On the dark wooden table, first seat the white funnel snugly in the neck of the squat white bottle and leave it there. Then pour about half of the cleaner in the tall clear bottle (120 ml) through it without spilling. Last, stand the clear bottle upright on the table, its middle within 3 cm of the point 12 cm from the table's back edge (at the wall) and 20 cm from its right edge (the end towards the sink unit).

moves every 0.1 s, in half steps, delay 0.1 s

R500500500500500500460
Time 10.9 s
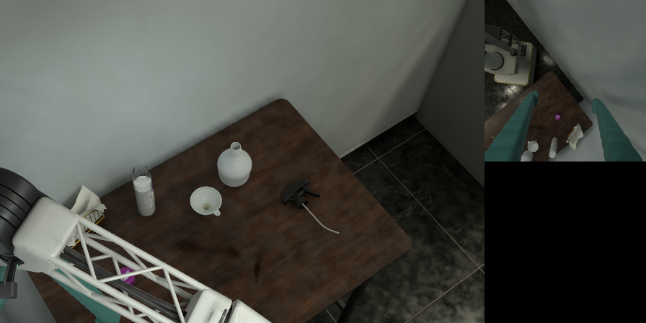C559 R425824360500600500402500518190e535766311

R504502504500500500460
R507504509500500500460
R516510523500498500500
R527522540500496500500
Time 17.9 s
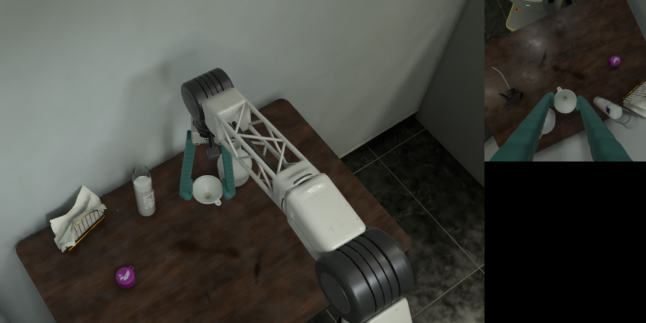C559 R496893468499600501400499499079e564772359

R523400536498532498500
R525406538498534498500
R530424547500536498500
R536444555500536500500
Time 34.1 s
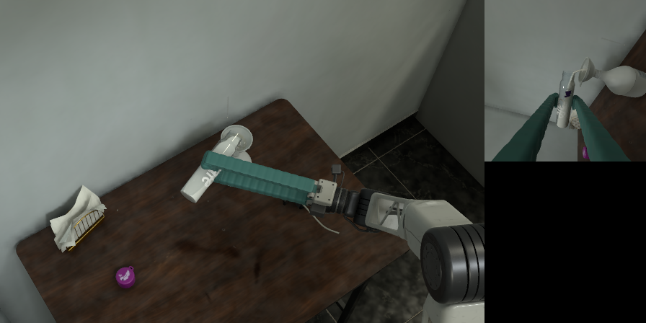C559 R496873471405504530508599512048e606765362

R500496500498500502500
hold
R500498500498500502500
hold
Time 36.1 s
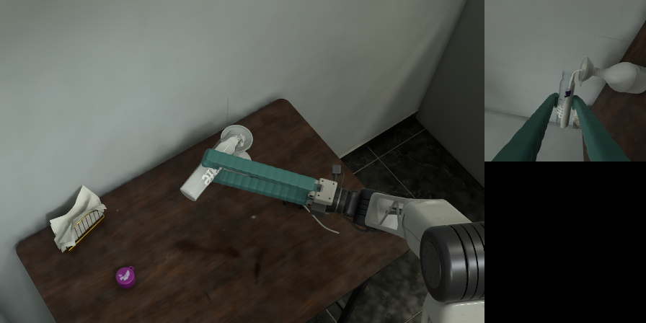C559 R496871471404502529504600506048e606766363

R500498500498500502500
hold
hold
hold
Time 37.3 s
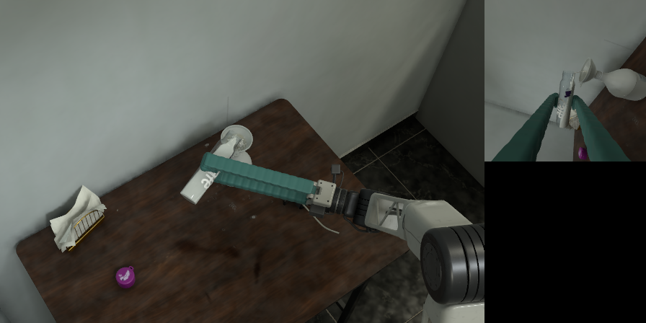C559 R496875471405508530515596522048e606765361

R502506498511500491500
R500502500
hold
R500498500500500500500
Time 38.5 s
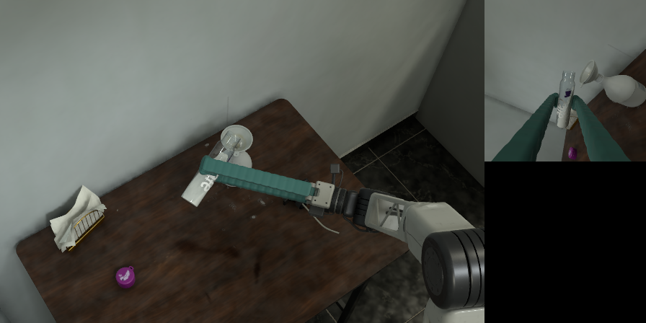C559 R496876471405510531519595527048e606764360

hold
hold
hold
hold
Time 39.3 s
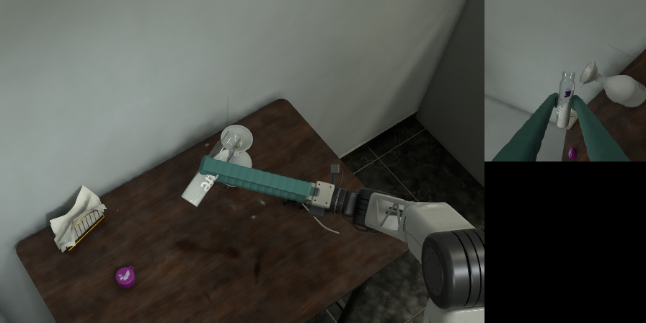C559 R496876471405510531519595527048e606764360

hold
hold
hold
hold
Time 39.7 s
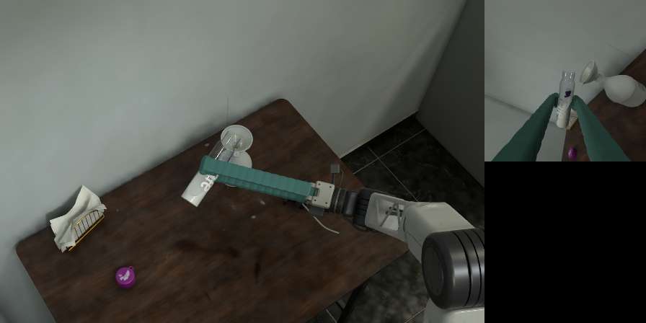C559 R496876471405510531519595527048e606764360

hold
hold
hold
hold
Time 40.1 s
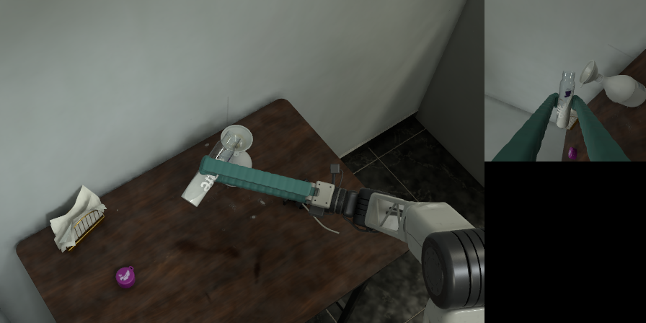C559 R496876471405510531519595527048e606764360

hold
hold
hold
hold
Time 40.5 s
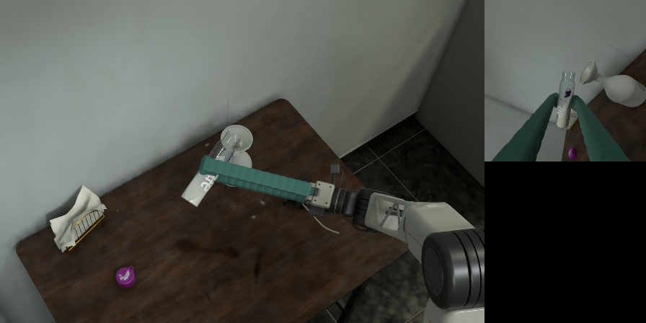C559 R496876471405510531519595527048e606764360

hold
hold
hold
hold
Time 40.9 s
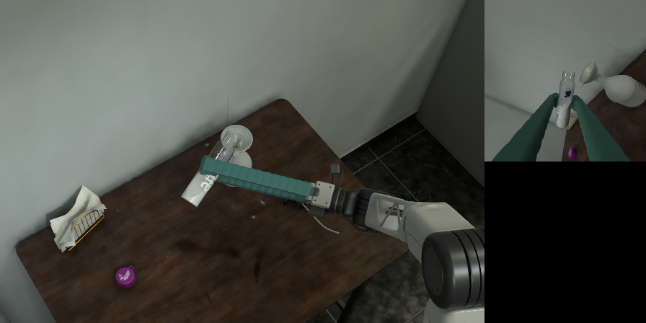C559 R496876471405510531519595527048e606764360

hold
hold
hold
hold
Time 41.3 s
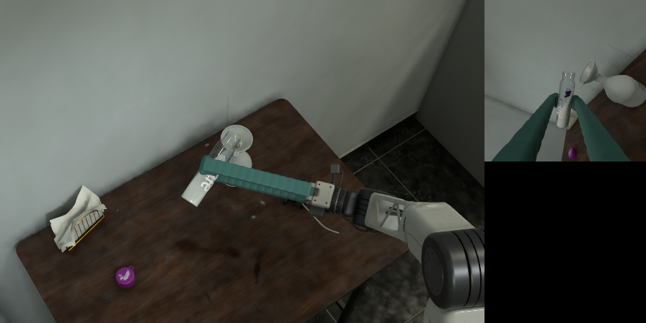C559 R496876471405510531519595527048e606764360

hold
hold
hold
hold
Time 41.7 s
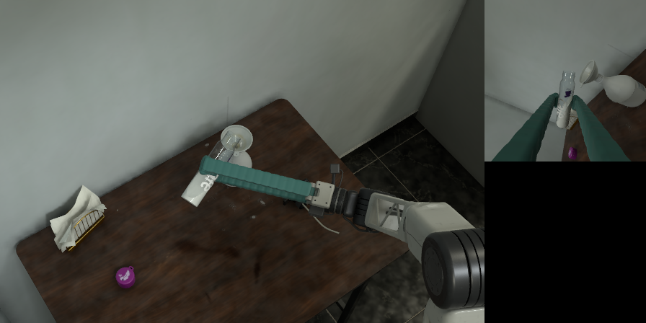C559 R496876471405510531519595527048e606764360

hold
R500500498502500498500
R498504498504500496500
R496508496509500493500
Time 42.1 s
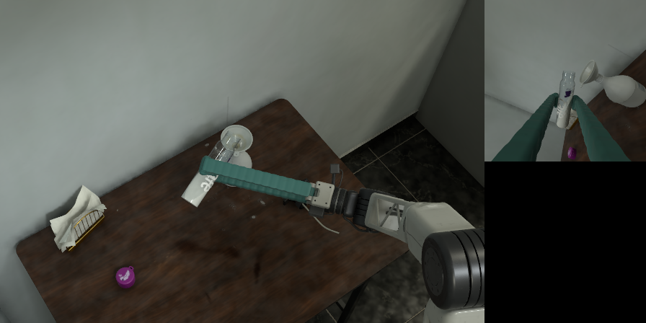C559 R496876471405511531520594528048e606764359

R495512494515500489500
R495514490521500486500
R493518487526500482500
R499520488528500480500
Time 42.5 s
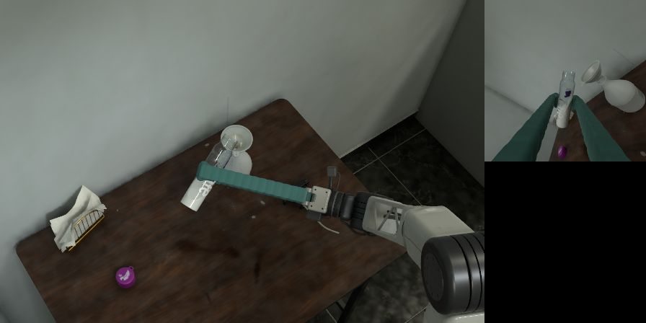C559 R494879469407514532528587540048e605763357

R507516489528496480500
R523510490527492484500
R537506493527488486500
R555502494527484490500
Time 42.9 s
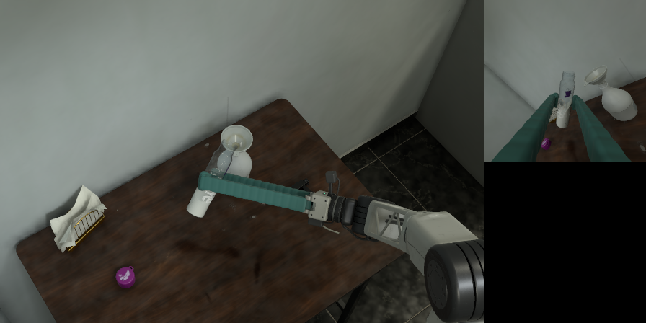C559 R497882467408520533536572559048e605760353

R565500495527480492500
R570498498527478492500
R570496498527476492500
R572494500527478494500
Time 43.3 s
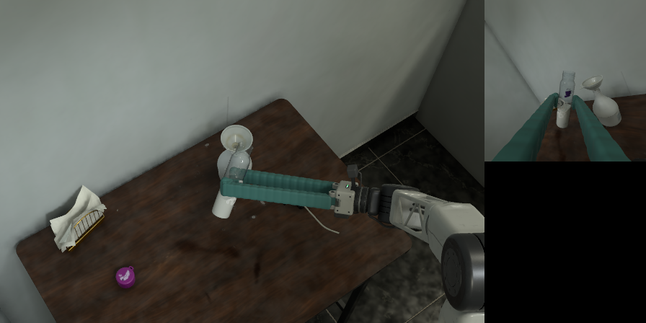C559 R511882466405520523531556577048e613762357

R570496504527478494500
R565496515527478494500
R560498527527478492500
R555500541527478494500
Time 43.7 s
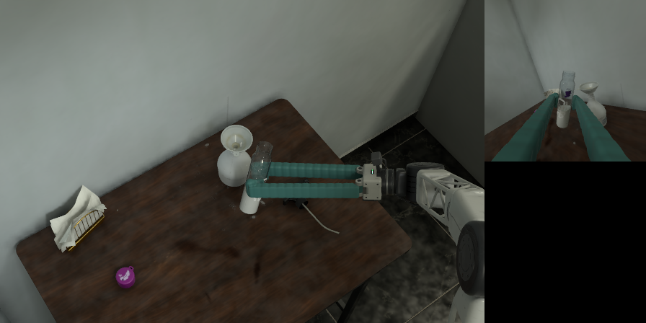C559 R526882468403522511519537591048e621766364

R552498552527480494500
R549500558527480494500
R547498560526482496500
R543502564526482496500
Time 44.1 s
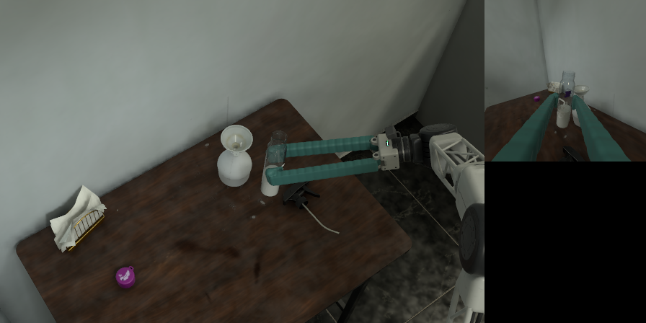C559 R538882479404528499504517598048e627774376

R537506565524484498500
R522512570518490499500
R508520575512494501500
R493526582506498500500
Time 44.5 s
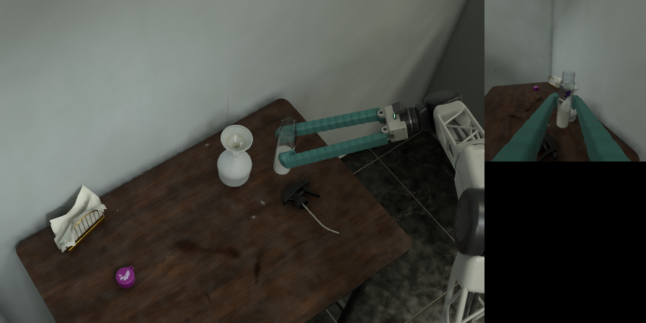C559 R544884494405531491492502600048e630786390

R485532583
R478532576502504502500
R472532568
R466530551
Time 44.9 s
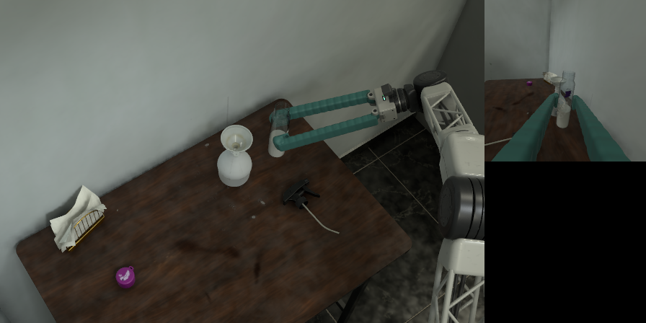C559 R541891511406532490490501599048e629800405

R459530533
R457526514
R458524503
R468520497
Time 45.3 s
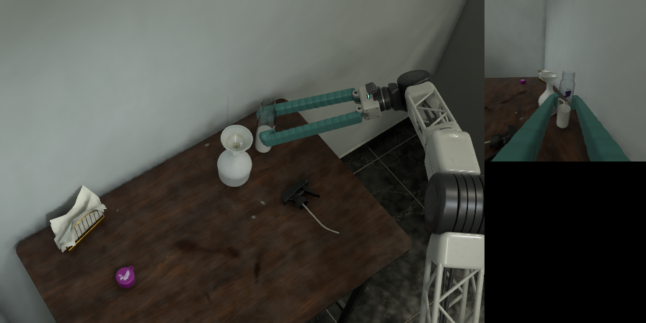C559 R532897518405531491491500600048e625807412

R476518496
R488514497
R496508500
R500504500
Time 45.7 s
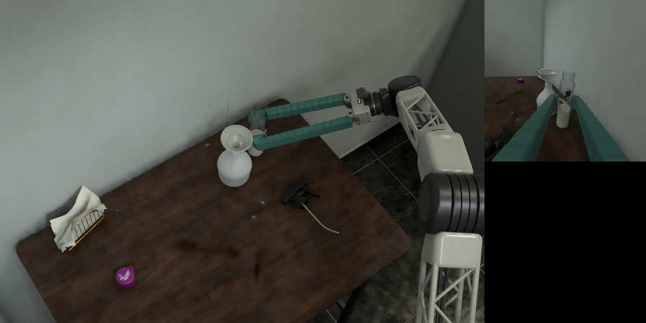C559 R527901517405531492492500600048e622807412

R500502500
hold
hold
R500500500502500500520
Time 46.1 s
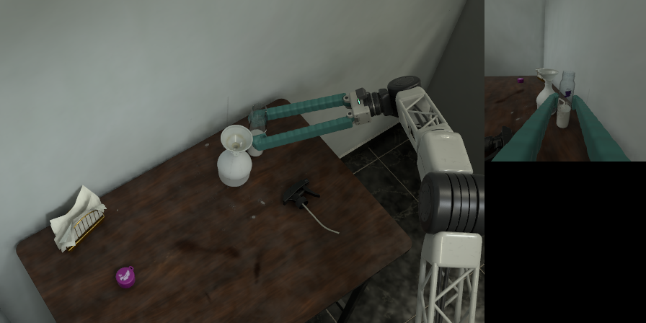C559 R527902517405531492492500600048e622808412

hold
R500500500500500500500
hold
hold
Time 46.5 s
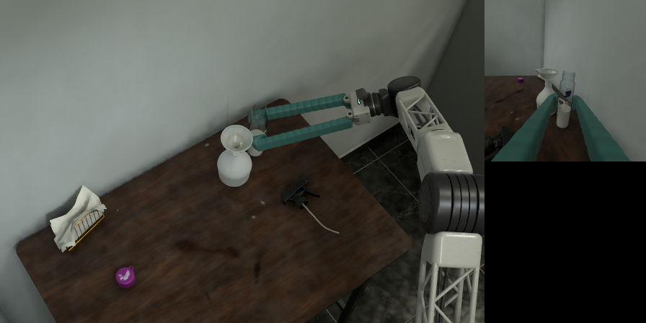C559 R527902517405531492492500600054e622808412

hold
hold
hold
R504498498
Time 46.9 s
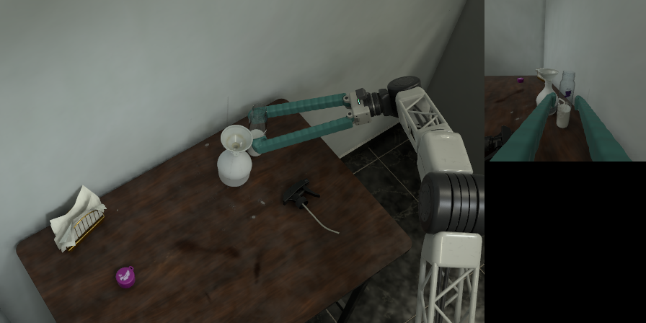C559 R527902517405531492492500600068e622808412

R510496499
R524492502
R540488503
R556480505
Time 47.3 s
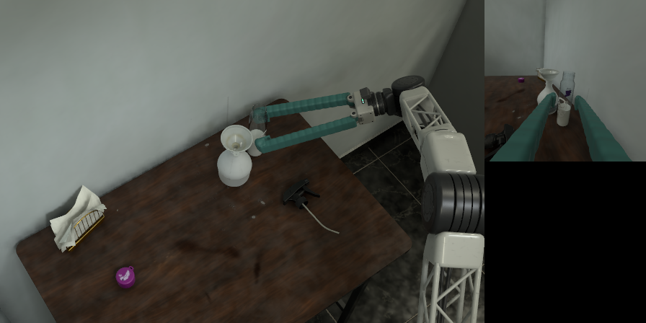C559 R532900518405531492492500600068e625807412

R566472505
R572460506
R572450504
R568444504
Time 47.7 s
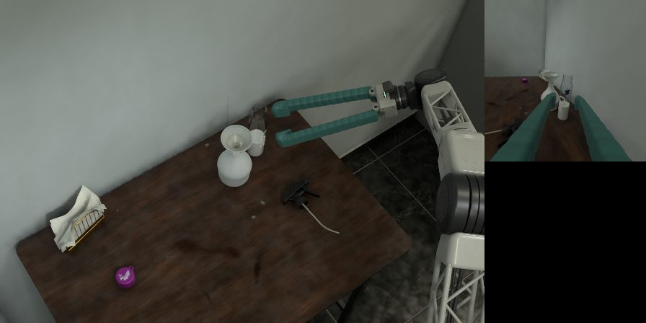C559 R547892519405531492492500600068e633806410

R560442505
R546454504
R528472502
R512488501
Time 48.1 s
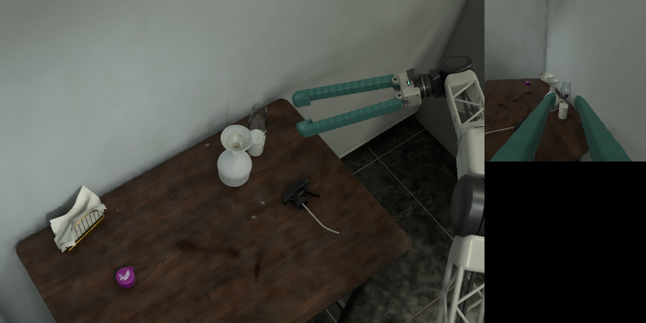C559 R558882520405532492492500600068e638805408

R504494500
hold
hold
hold
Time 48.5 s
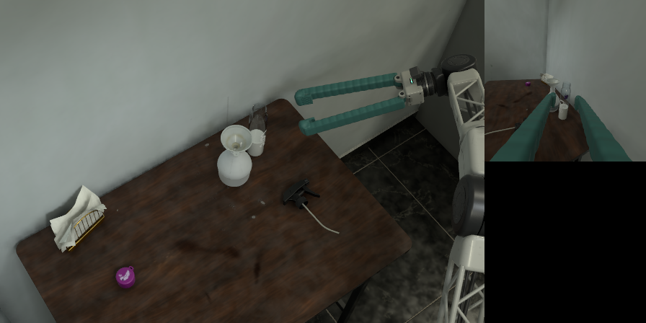C559 R558881520405531492492500600068e638805409

hold
hold
hold
hold
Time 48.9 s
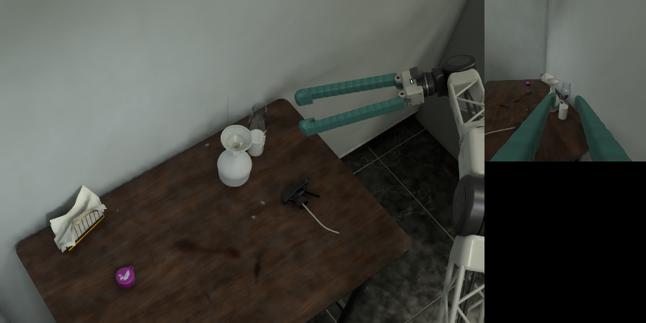C559 R558882520405531492492500600068e638805409

hold
hold
hold
hold
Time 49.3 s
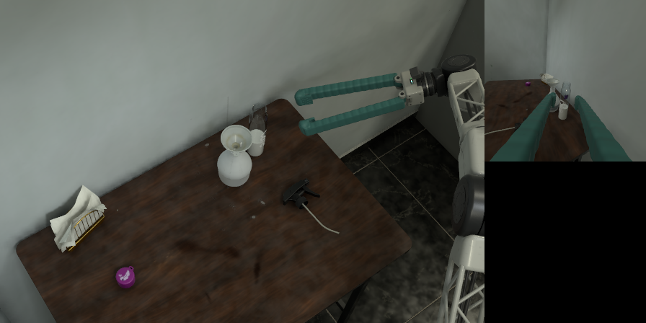C559 R558882520405531492492500600068e638805409

hold
hold
hold
hold
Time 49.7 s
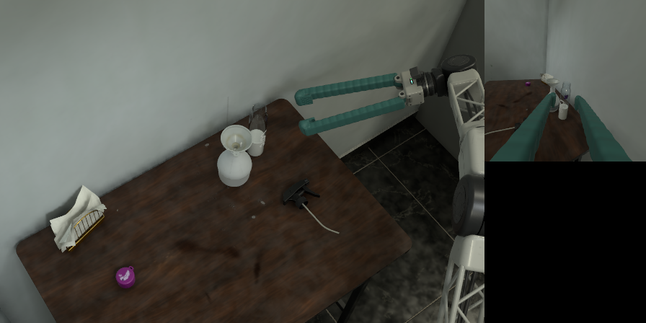C559 R558882520405531492492500600068e638805409

done
